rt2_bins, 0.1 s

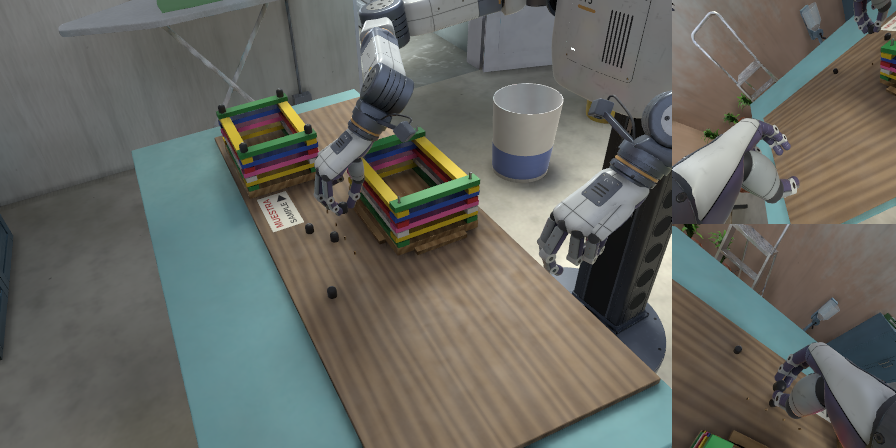R 655 -67 130, 1 0 -100, 99 -10 1, 11, tips 15 34 124, 24 60 125, 6 59 125, -10 41 58, -22 41 53. L 480 300 188, 0 0 -100, -99 11 0, 40, tips 15 -19 124, 24 -74 125, 6 -74 126, -10 -40 66, -21 -39 59. Base. Camera 999 694 756, -31 -72 -63, -88 46 -10

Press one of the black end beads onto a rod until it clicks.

0 113 136 137 128 128 128 231 128 128 128 128 129 129 127 129 128 128 128 128 128 127 129 128 128 128 128 128 128 148 128 128 128 128 128 128 128 128 128 128 128 128 128 128 128 128 128 128
